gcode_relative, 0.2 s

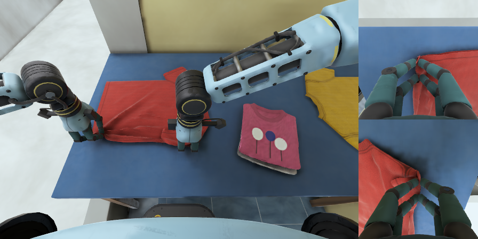R 332 -23 39, 1 1 -100, -100 0 -1, 0, tips 18 -6 132, 19 10 133, -19 5 132, -19 -4 131. L 364 277 36, 0 0 -100, 100 0 0, 0, tips 19 6 132, 19 -10 132, -19 -5 133, -19 9 133. Base. Head 0 56. Camera 124 1 478, 56 0 -83, 0 -100 0

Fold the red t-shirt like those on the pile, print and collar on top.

T1 G91 G1 X-2.1 Y-0.2 Z-3.4 A-0.6 B0.1 C0.0 S0.5
T1 M100 (thumb) -0.1 -11.7 8.8
T1 M100 (index) 0.0 11.7 13.9
T1 M100 (middle) 0.0 12.7 13.9
T1 M100 (ring) 0.0 -11.8 13.8
T2 G91 G1 X-2.0 Y0.8 Z-3.8 A0.0 B0.0 C0.0 S0.4
T2 M100 (thumb) 0.2 11.5 8.9
T2 M100 (index) 0.0 -11.5 13.8
T2 M100 (middle) 0.0 -12.9 14.7
T2 M100 (ring) 0.0 12.8 13.0
